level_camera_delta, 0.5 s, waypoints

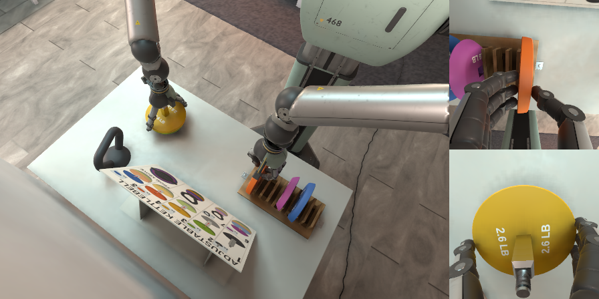R -170 835 547, -2 100 0, 64 1 77, 126, tips 0 -83 142, 23 78 145, 0 81 143, -23 78 145. L 162 750 308, 1 100 0, -83 1 56, 17, tips 0 18 145, 23 -16 147, 0 -16 147, -23 -16 147. Base. Camera 899, 5 90 44, 100 -6 0

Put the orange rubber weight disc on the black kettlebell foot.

R501489499500500500500t500491493i500512491m500511492r500509493 L500500499500500500483t500474487i500516493m500515494r500515494 B500500500
